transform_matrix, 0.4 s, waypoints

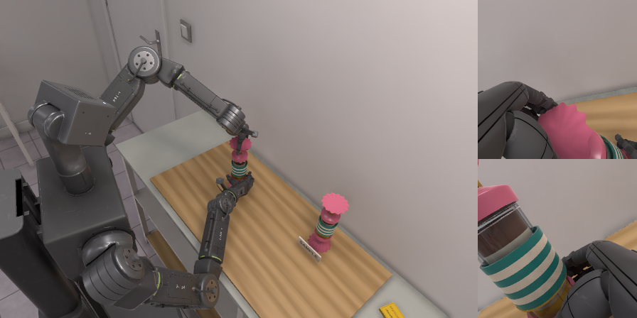R 565 161 79, 27 92 -30, 96 -28 0, 72, tips 13 -3 105, 17 87 105, 4 77 105, -11 79 102, -23 79 90. L 570 160 241, 0 -3 -100, -69 -72 2, 75, tips 12 4 105, 18 -85 106, 3 -83 105, -10 -80 102, -24 -82 89. Base. Camera 134 -605 1016, 35 63 -69, 89 -45 4
right matrix: 0.084 0.959 0.269 0.565 0.285 -0.282 0.916 0.161 0.955 0.000 -0.297 0.079; gripper: 0.072; thumb: 0.013 -0.003 0.105; index: 0.017 0.087 0.105; middle: 0.004 0.077 0.105; ring: -0.011 0.079 0.102; little: -0.023 0.079 0.090
left matrix: 0.722 -0.692 0.003 0.570 -0.692 -0.722 -0.027 0.160 0.021 0.017 -1.000 0.241; gripper: 0.075; thumb: 0.012 0.004 0.105; index: 0.018 -0.085 0.106; middle: 0.003 -0.083 0.105; ring: -0.010 -0.080 0.102; little: -0.024 -0.082 0.089
base: 0.000 0.000 0.000

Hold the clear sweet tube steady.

right matrix: 0.085 0.959 0.270 0.566 0.286 -0.283 0.915 0.163 0.954 -0.001 -0.299 0.078; gripper: 0.066; thumb: 0.013 0.003 0.105; index: 0.017 0.088 0.105; ring: -0.011 0.072 0.102; little: -0.023 0.071 0.092
left matrix: -0.050 -0.998 -0.022 0.564 -0.999 0.051 -0.019 0.160 0.020 0.021 -1.000 0.239; gripper: 0.060; thumb: 0.013 -0.007 0.106; index: 0.018 -0.076 0.107; ring: -0.010 -0.079 0.102; little: -0.023 -0.082 0.089
